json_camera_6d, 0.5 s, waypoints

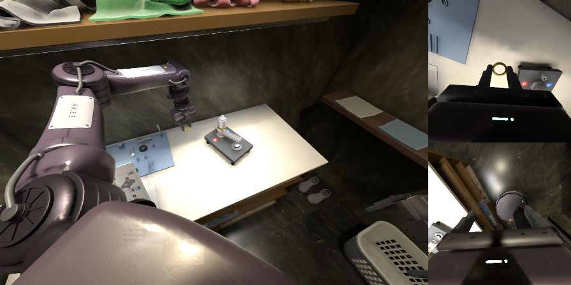R 408 217 325, 0 64 77, 3 77 -64, 110. L -148 -84 756, 0 64 76, 76 -50 43, 32. Base. Camera 683, 0 -64 -77
{"right": {"position": [0.408, 0.217, 0.325], "rotation": [1.000, -0.022, 0.015, 0.027, 0.766, -0.642], "gripper": 0.110}, "left": {"position": [-0.148, -0.084, 0.756], "rotation": [-0.655, -0.579, 0.485, 0.755, -0.499, 0.425], "gripper": 0.032}, "base": [0.000, 0.000, 0.000]}

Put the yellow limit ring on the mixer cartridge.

{"right": {"position": [0.409, 0.217, 0.325], "rotation": [1.000, -0.023, 0.015, 0.027, 0.767, -0.642], "gripper": 0.110}, "left": {"position": [0.003, -0.148, 0.713], "rotation": [-0.676, -0.564, 0.475, 0.737, -0.515, 0.437], "gripper": 0.000}, "base": [0.000, 0.000, 0.000]}
